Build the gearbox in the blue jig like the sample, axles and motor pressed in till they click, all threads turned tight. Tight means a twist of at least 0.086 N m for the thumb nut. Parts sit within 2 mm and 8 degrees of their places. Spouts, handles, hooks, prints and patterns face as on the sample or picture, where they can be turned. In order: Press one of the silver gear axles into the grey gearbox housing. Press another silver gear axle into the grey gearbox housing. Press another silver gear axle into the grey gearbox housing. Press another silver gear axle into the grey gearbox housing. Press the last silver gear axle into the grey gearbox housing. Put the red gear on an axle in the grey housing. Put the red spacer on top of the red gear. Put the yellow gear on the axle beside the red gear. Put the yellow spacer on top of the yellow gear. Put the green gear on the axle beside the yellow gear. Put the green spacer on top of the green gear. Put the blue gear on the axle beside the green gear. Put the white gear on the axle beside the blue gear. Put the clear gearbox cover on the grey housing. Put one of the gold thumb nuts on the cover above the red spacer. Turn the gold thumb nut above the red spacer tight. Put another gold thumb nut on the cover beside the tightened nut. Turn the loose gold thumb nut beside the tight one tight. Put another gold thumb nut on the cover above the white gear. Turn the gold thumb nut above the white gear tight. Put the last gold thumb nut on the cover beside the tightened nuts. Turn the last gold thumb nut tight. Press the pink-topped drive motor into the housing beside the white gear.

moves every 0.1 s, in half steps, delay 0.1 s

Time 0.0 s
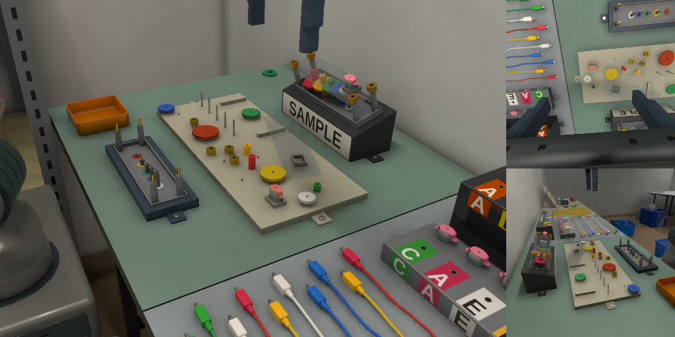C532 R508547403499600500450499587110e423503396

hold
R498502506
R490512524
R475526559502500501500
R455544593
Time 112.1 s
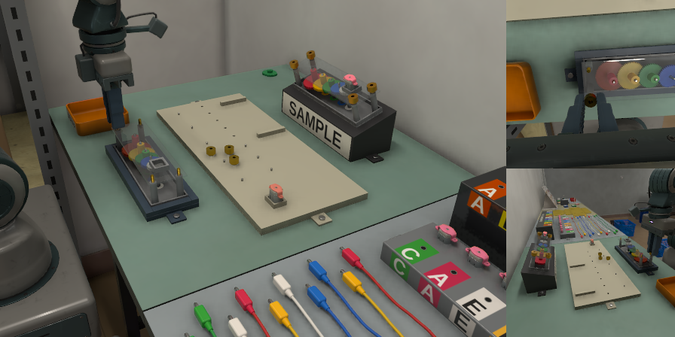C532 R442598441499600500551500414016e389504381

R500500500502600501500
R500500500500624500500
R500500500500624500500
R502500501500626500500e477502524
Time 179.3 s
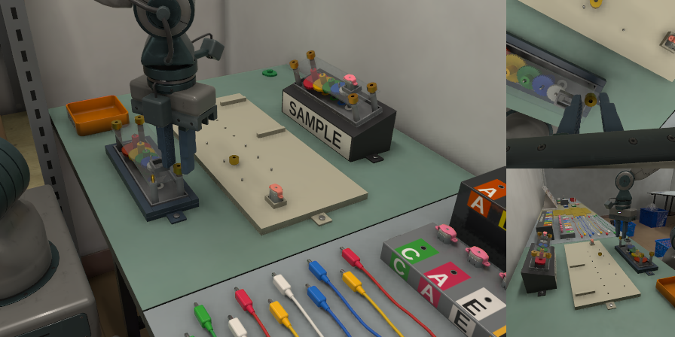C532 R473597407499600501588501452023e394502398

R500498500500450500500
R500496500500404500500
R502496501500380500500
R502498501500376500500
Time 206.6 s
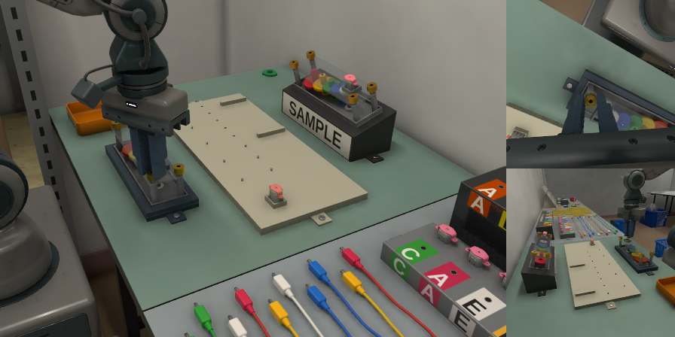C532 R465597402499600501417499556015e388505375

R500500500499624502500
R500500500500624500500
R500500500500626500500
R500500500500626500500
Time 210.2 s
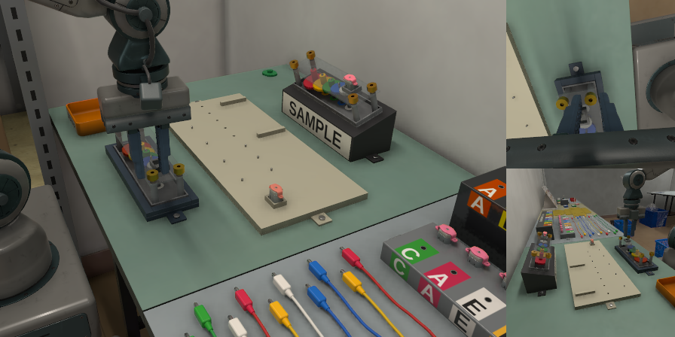C532 R465597402499600501414500449023e391507365

R500502500500374500500
R502502501500374500500
R500500500500376500500
R500500500500402500500
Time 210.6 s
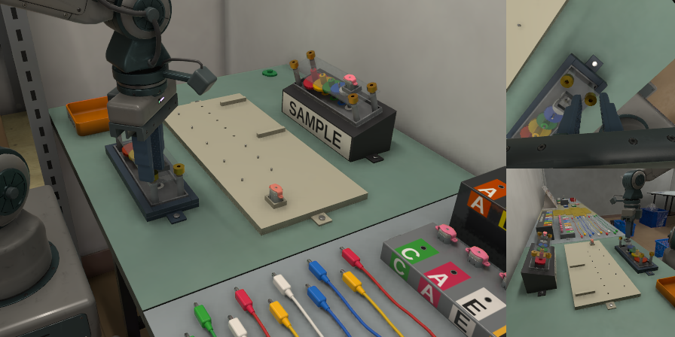C532 R465597402499600500486500401023e397512352

R501500498500450500500
R500500500500486500492
hold
R500500500500502500493
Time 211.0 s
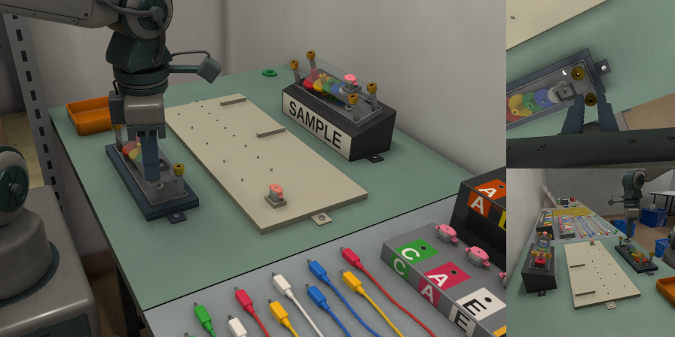C532 R465597402499600500520500402016e402516345

hold
R500500500500528500493
R500500500500574500500
R500500500500610500500
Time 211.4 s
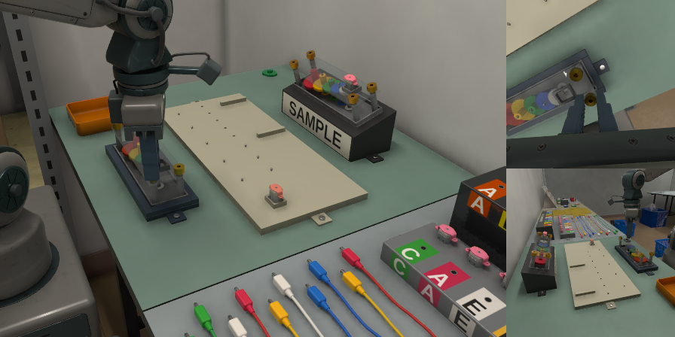C532 R465597402499600500506500400015e401515346

R500500500500624500500
R500500500500626500500
R500500500500624500500
R500500500500624500500
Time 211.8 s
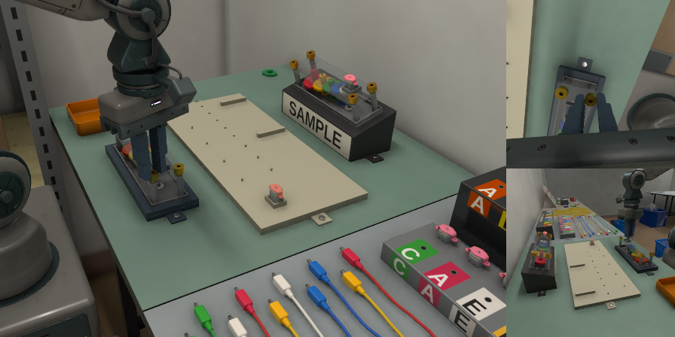C532 R465597402499600501427500432015e393509360

R500500500500624500500
R500500500499624502500
R500500500499626502500e490490537
R500502500500626500500
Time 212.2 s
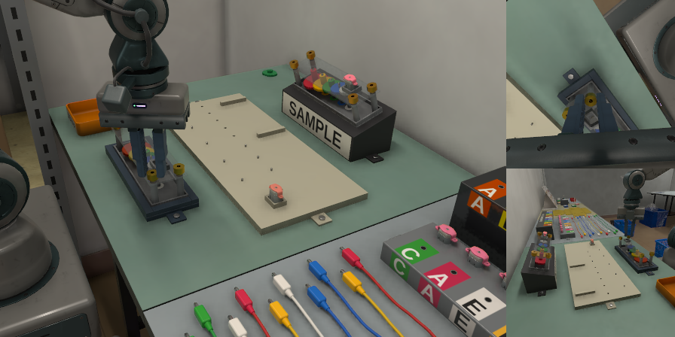C532 R465597402499600501401499514015e389506371

R500502500500624500500
R500502500500624500500
R500502500499626502500
R500502500500626500500
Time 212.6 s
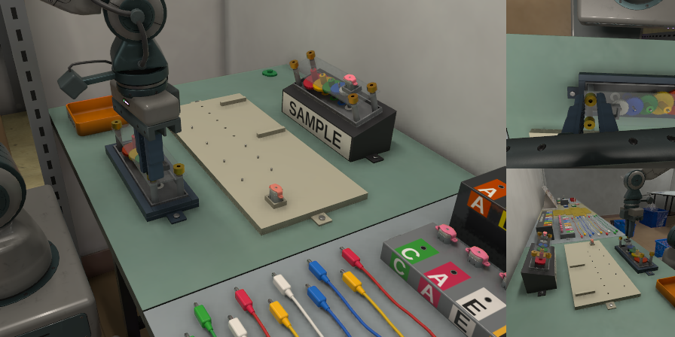C532 R465597402499600501449499586015e387505378

R502502501500624500500
R500502500500624500500
R500502500500626500500
R500502500500626500500
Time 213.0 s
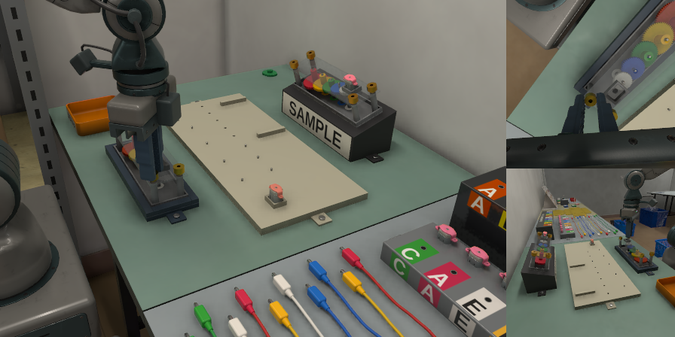C532 R465597402499600500536500593015e386504384

R500502500500624500500
R500502500500624500500
R500502500500626500500
R500502500500600500500
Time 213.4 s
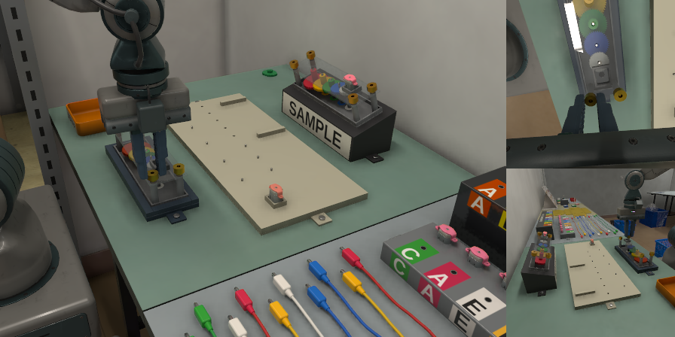C532 R465597402499600500595501530015e385504390

R500502500500550500500
hold
hold
R500502500500500500510
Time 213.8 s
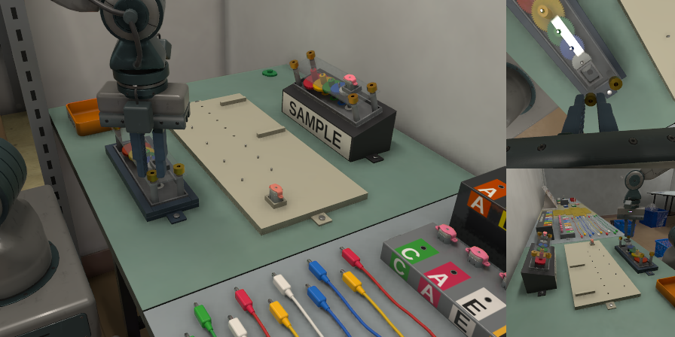C532 R465597402499600500600501497015e385504392

R500502500500500500508
hold
hold
hold
hold
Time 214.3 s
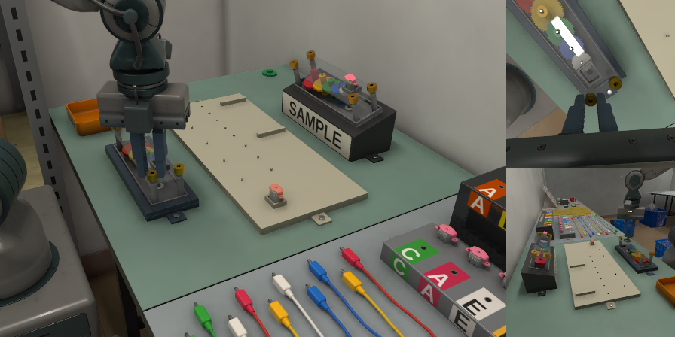C532 R465597402499600500600501496015e385504393

R500500500500490500500
R500496500500448500500
R500494500500404500500
R500496500500380500500
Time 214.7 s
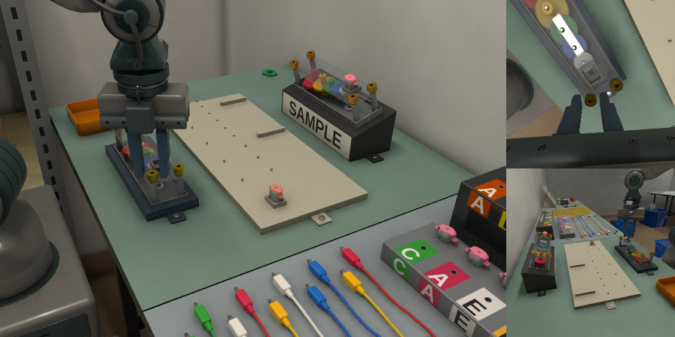C532 R465597402499600500599501510023e385504392

R500498500500376500500
R500500500500374500500
R500500500500374500500e507502466
R500500500500374500500
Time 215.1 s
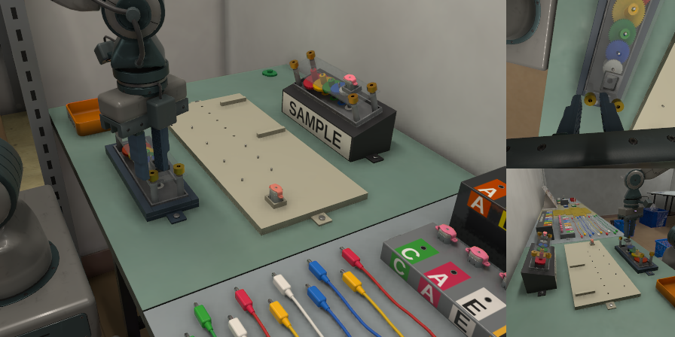C532 R465597402499600500556500583023e385504387

R500500500500376500500
R500500500500376500500
R500500500500374500500
R500500500500374500500
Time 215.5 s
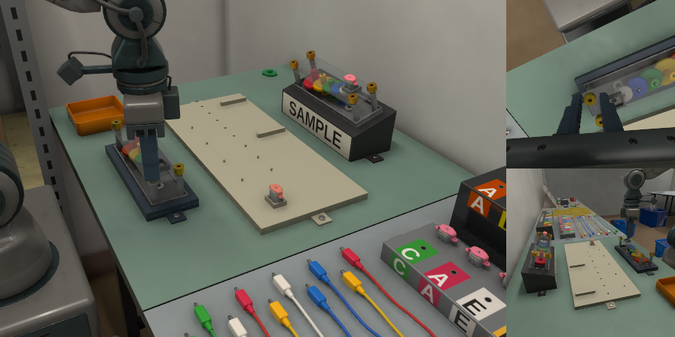C532 R465597402499600501470499595023e387505380

R500500500500376500500
R500500500500376500500
R501500498500374500500
R501500498500374500500e513510452
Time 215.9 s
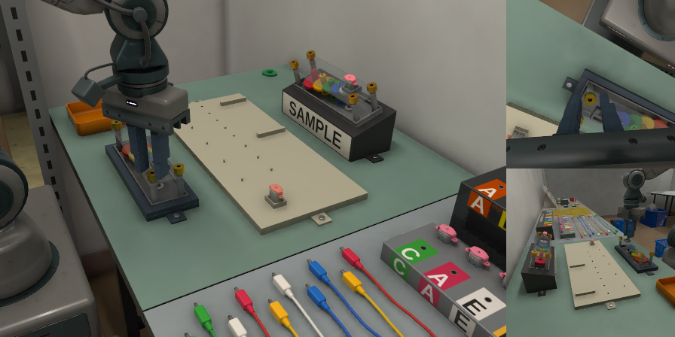C532 R465597402499600501407499536023e389505374

R500500500500376500500
R500500500500376500500
R500498500501376498500
R500500500501374498500
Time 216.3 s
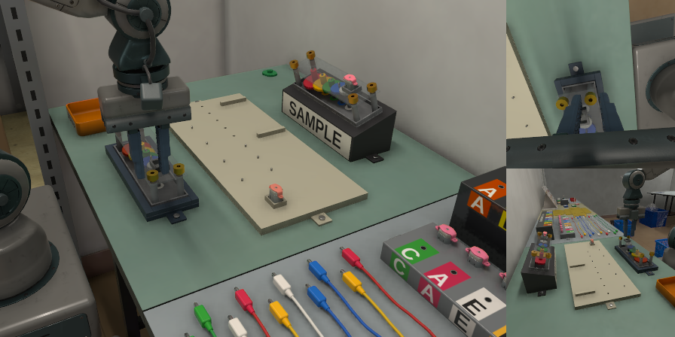C532 R465597402499600500414499449023e392508364

R500502500500374500500e534524433
R500502500500376500500
R500502500500384500500
R500500500500426500500
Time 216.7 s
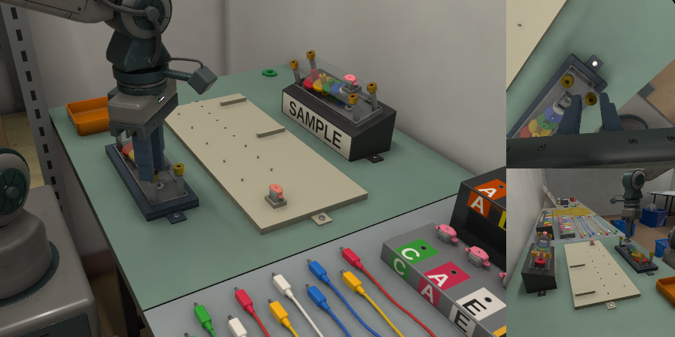C532 R465597402499600500486500401023e398513350

R502500501500470500492
hold
hold
R500500500500502500493
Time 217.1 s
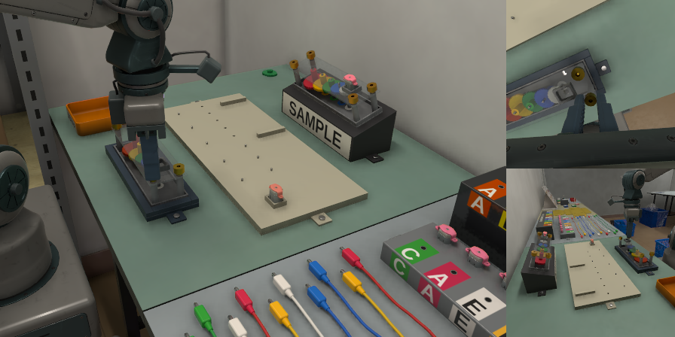C532 R465597402499600500520501402016e402516345

hold
R500500500500500500494
R500500500500508500500
R500500500500550500500
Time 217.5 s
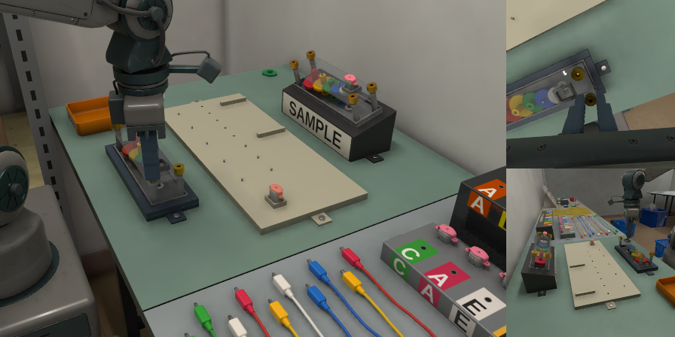C532 R465597402499600500520501402015e402516345

R498500499500596500500
R498500499498620499500
R500500500498624499500
R502502501500624500500
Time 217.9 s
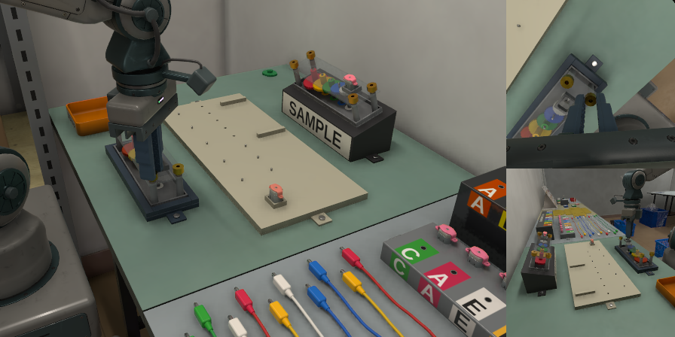C532 R464597402499600501464500407015e396511355

R500502500500624500500
R500500500500626500500
R500500500500626500500
R500502500500624500500
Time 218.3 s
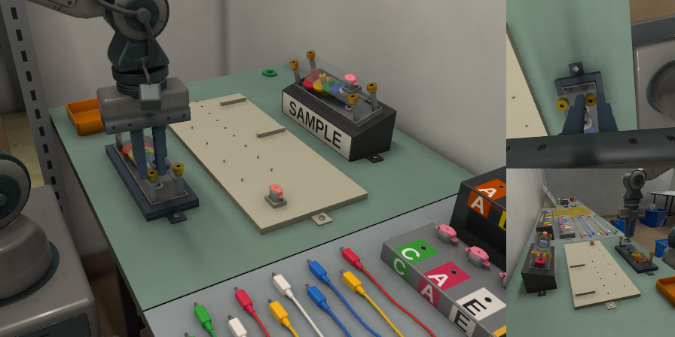C532 R465597402499600500405500470015e390507367

R500502500500624500500
R500502500500624500500e494494532
R502502501500626500500
R502502501500626500500
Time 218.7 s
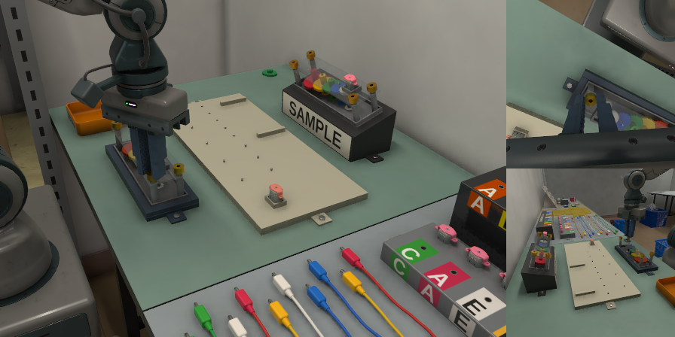C532 R465597402499600500417499556015e388505376

R502502501500626500500
R502502501500624500500
R502502501500624500500
R502502501500624500500
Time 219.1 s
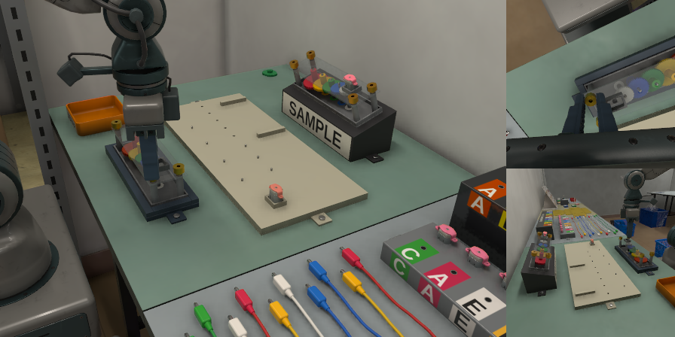C532 R464597402499600500492500600015e387504382

R502502501500618500500
R503502499501576498500
R502502501501530498500
hold
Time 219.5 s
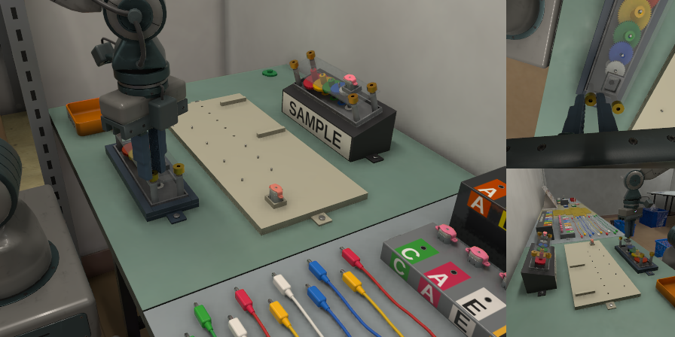C532 R465597402499600500563501578015e386504387

R502502501500502500500
hold
R500502500500500500510
R500502500500500500508
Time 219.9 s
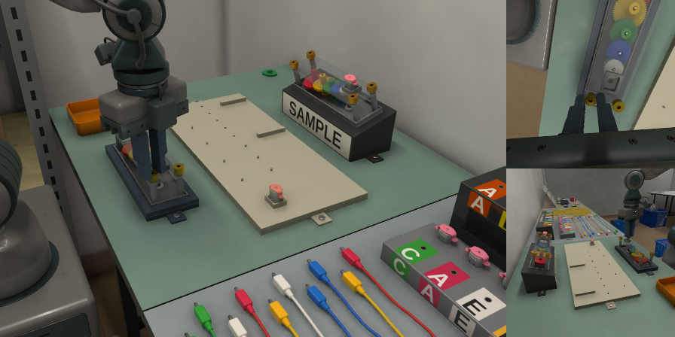C532 R465597402499600500565500576015e386504387

R500498500
R500490500
R502482501
R506472500
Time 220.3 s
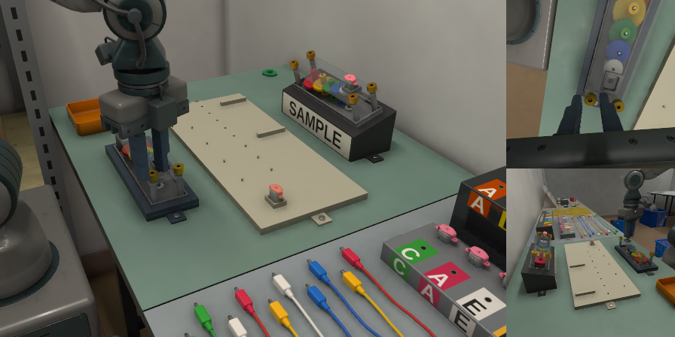C532 R465597402499600500565501576023e386504387

R517468499
R546476502500506500500
R575486503500512500505
R597498506500516500500
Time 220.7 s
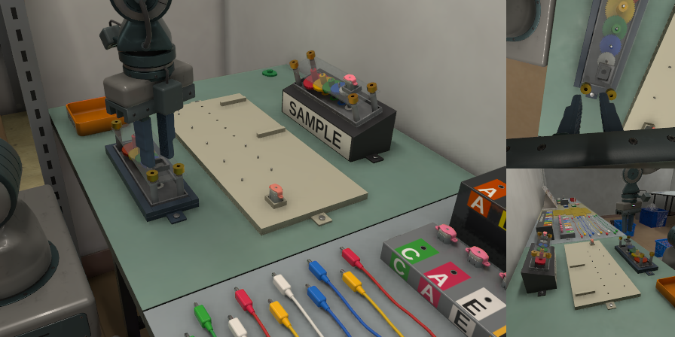C532 R469591403499600501566500575023e388503388

R603506506500518500500
R607510507500522500500
R606512505501522498500
R597514504501522498500
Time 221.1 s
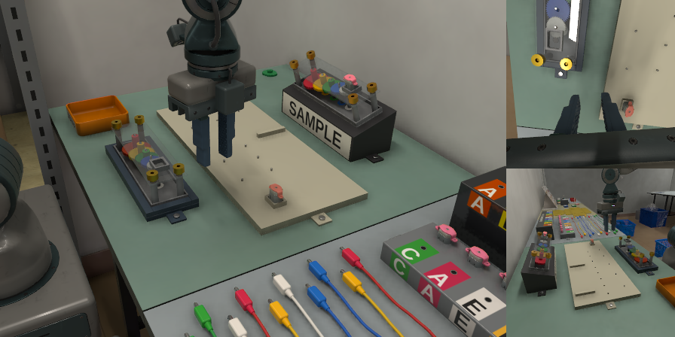C532 R490591404498600501575501566028e409502394

R587518505501522498500
R562522503499520497500
R535522501499518497500
R512514502
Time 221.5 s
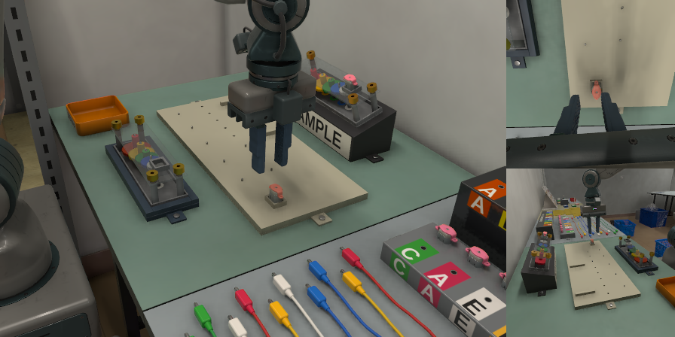C532 R508595405499600500585501553028e427504399

R504506501
R500500500500500500500
hold
hold
R500512500
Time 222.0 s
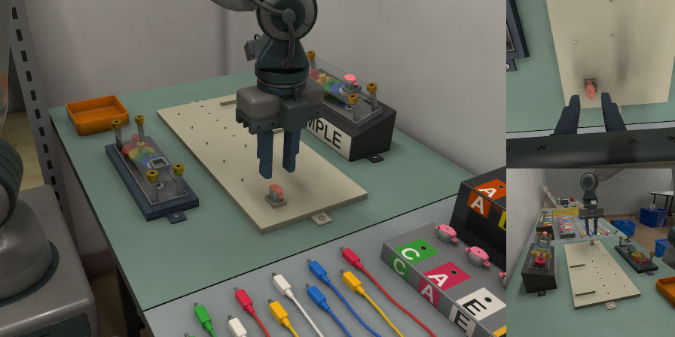C532 R509597405499600500587501549028e429505399

R500526500
R499536502
R499538502
R500534500
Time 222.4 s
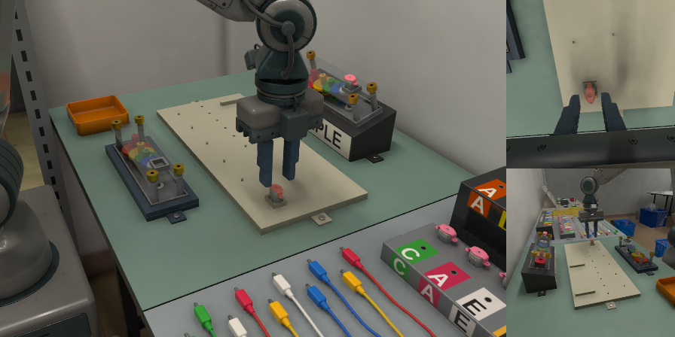C532 R509601405499600500587501549028e430505400

R500528500
R500516500
R500508500
hold
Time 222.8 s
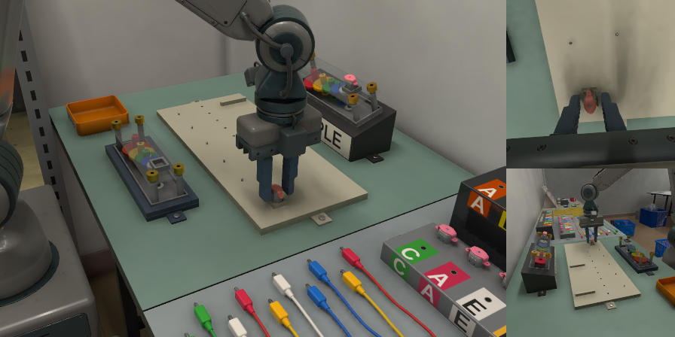C532 R509607405499600500587501549028e433506400

hold
R500500500500500500472
hold
hold
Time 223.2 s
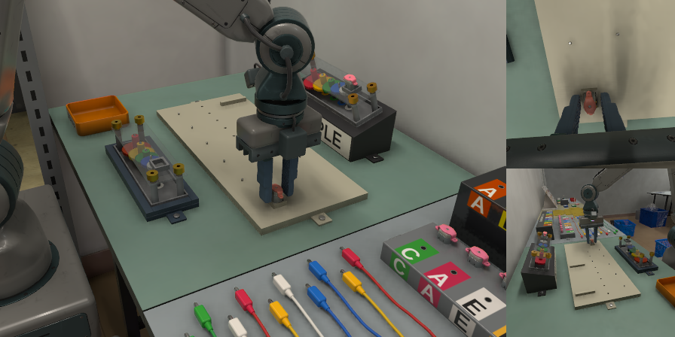C532 R509607405499600500587501549015e433506400

hold
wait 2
R500484500
R498464499
R494438500
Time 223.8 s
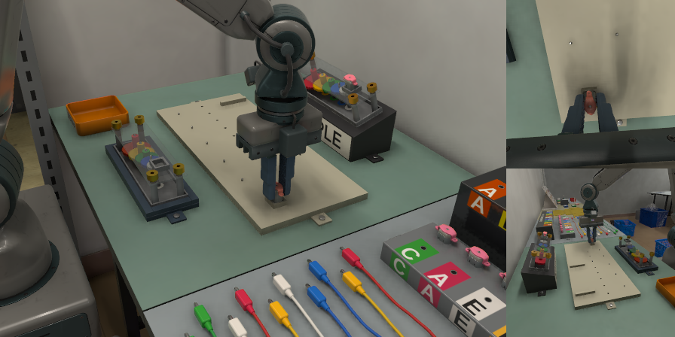C532 R509604405499600500587501549015e432505400

R485424501
R460426506
R434440510
R412464514
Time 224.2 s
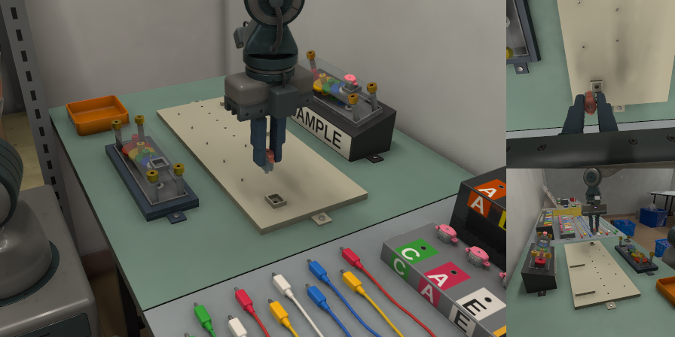C532 R504591406499600500587500549015e424503398

R398486516
R394498516
R396500517
R403502515
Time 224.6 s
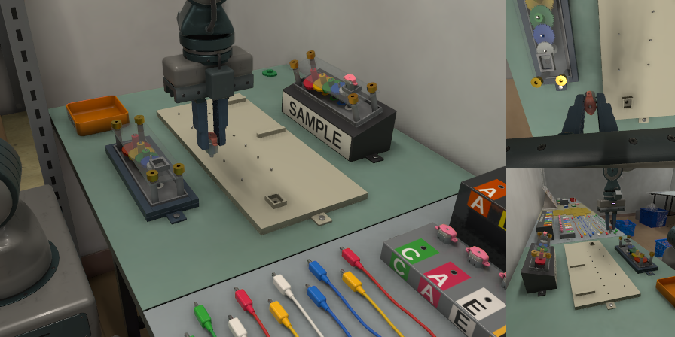C532 R483588409500600500587500549015e404502393

R412506514
R436514509
R462518507
R486514504
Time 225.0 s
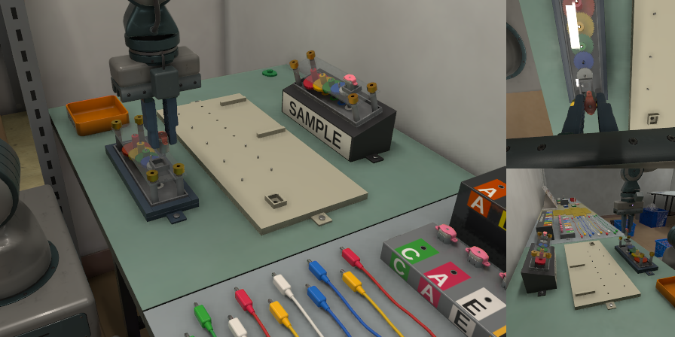C532 R467590411500600500587500549015e388503387

hold
hold
hold
R500510500
R500518500
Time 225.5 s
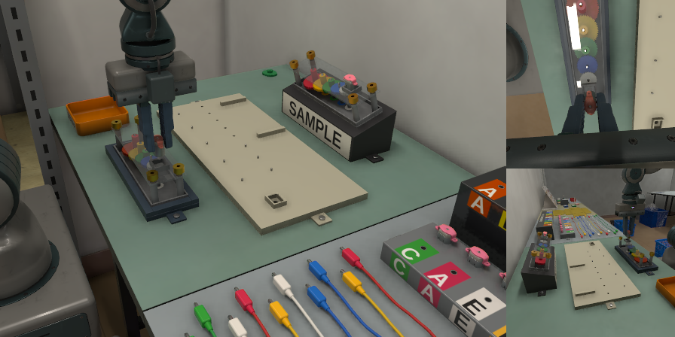C532 R466591411499600500587501549015e387504387

R500520500
R500516500
R500510500
R500506500
